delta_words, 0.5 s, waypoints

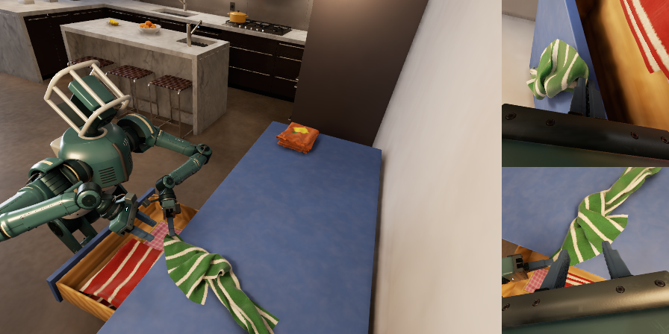R -245 724 647, 70 71 11, 15 0 -99, 50. L -221 908 799, 28 52 -81, -17 85 49, 2. Base. Camera 1761, 6 57 82, 100 -10 0

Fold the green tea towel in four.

R left 2 down 3 away 4 tipaway 1 ccw 2 tipright 2 L right 6 up 51 away 4 ccw 1 open 2
